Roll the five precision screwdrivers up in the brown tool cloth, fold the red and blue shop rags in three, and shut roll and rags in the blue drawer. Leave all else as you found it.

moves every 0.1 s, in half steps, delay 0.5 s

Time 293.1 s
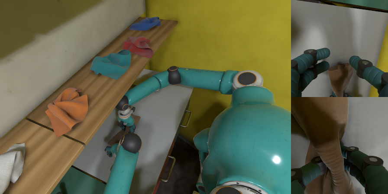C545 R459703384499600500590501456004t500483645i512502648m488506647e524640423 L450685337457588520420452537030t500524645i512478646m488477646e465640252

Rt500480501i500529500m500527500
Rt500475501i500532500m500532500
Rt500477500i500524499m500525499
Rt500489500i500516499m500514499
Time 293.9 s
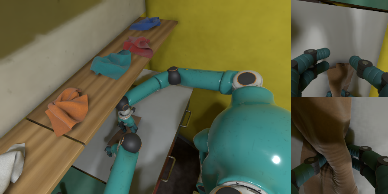C545 R460705385500600500590500456041t500467646i512525648m488527648e524641423 L450685337457588520420453537030t500524645i512478646m488477646e465640252

hold
hold
hold
hold
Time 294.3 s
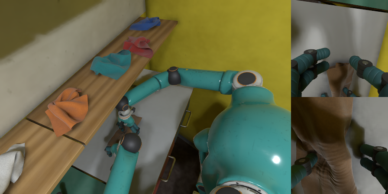C545 R459705385500600500590500456066t500457646i512540647m488541647e524641423 L450685337457588520420452537030t500524645i512478646m488477646e465640252

hold
hold
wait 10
R500488500
R500476500
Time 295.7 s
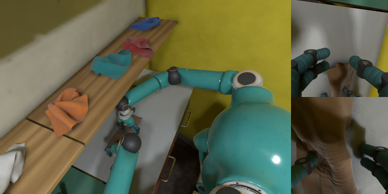C545 R459705385500600500590500456066t500457646i512541647m488541647e524641423 L450685337457588520420452537030t500524645i512478646m488477646e465640252

R500468500
R500470500
R500470502
R500472500
R500484500
hold
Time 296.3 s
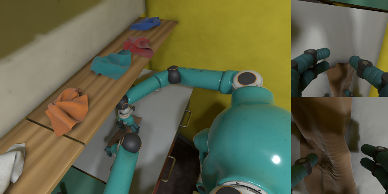C545 R459701385500600500590500456066t500457646i512541647m488541647e524639423 L450685337457588520420452537030t500524645i512478646m488477646e465640252

R500500500
hold
Rt500504500i500496500m500496500
R494502499t500512500i500488500m500488500
